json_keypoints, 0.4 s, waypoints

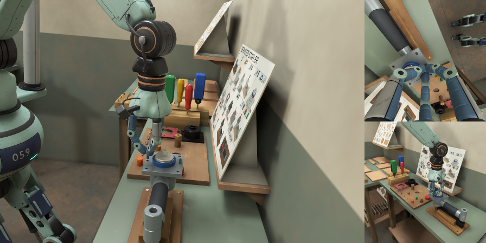R 502 -35 159, -1 0 -100, -73 68 0, 1, tips 0 -8 146, 8 4 146, -8 5 146. Base. Camera 747 -571 466, -28 89 -37, 94 33 8
{"arm": {"points": [502.8, -34.2, 278.5, 509.5, -42.0, 158.5, 493.9, -27.4, 158.6], "thumb": [0.0, -7.7, 146.2], "index": [8.3, 4.2, 146.0], "middle": [-7.9, 4.7, 146.3]}, "base": [0.0, 0.0, 0.000]}

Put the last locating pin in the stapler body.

{"arm": {"points": [502.0, -34.6, 273.9, 509.0, -41.6, 153.9, 494.4, -27.9, 153.9], "thumb": [0.0, -1.9, 143.3], "index": [1.0, -0.5, 141.5], "middle": [0.1, 0.2, 141.4]}, "base": [-0.6, 0.1, 0.000]}
